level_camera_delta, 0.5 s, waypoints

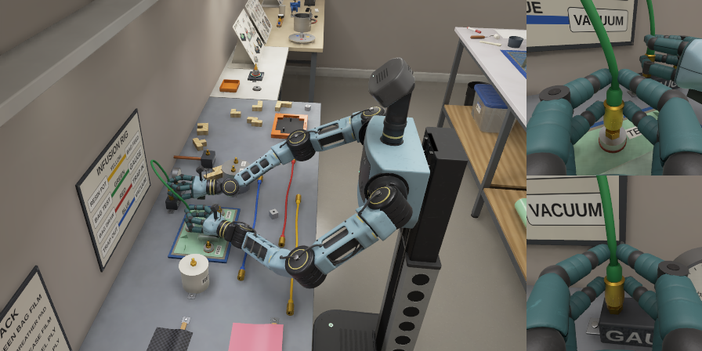R -338 988 1335, -100 0 2, 2 1 100, 2, tips 19 -10 131, 19 8 132, -19 15 130, -19 -15 131. L -251 1002 1195, -86 -1 52, 52 -2 86, 2, tips 18 10 132, 19 -9 132, -19 -15 130, -19 15 131. Base. Camera 1986, 0 57 82, 100 0 0

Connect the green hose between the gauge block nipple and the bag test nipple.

R503518498500500501498t500541466i500450441m500449449r500551449 L501526500500501499498t500459466i500550442m500550450r500449448
